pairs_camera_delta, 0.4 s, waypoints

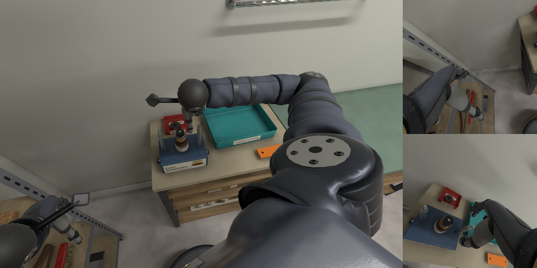R -40 -46 615, 0 64 77, -6 -77 64, 64, tips 15 8 124, 24 86 126, 6 86 125, -10 40 66, -22 39 59. L -341 224 444, 0 64 77, 68 56 -47, 96, tips 15 12 123, 21 -106 124, 4 -106 125, -13 -107 122, -28 -104 102. Base. Head -43 50. Camera 685, 0 -64 -77

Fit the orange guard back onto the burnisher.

R: position x=+29 y=-2 z=-6 rotation rx=-0.1 ry=-3.9 rz=-4.8 grip=+1 thumb thumb_x=+0 thumb_y=+0 thumb_z=+0 index index_x=+0 index_y=+0 index_z=+0 middle middle_x=+0 middle_y=+0 middle_z=+0 ring ring_x=+0 ring_y=+0 ring_z=+0 little little_x=+0 little_y=+0 little_z=-1 | L: position x=+0 y=+0 z=-1 rotation rx=+0.0 ry=+0.2 rz=-0.1 | base forward=+0 left=+0 turn_left=+0.0
